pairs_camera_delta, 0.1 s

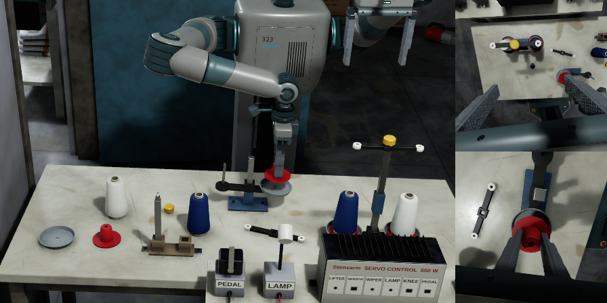R 147 51 1983, -4 86 51, 1 -51 86, 34. L 360 -226 1667, -4 86 51, -100 1 -10, 128. Base. Camera 1169, 4 -86 -50

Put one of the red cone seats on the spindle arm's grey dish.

R: position x=-1 y=+24 z=+14 rotation rx=-0.1 ry=+0.2 rz=-0.2 grip=-6 | L: position x=+0 y=+0 z=+0 | base forward=+0 left=+0 turn_left=+0.0
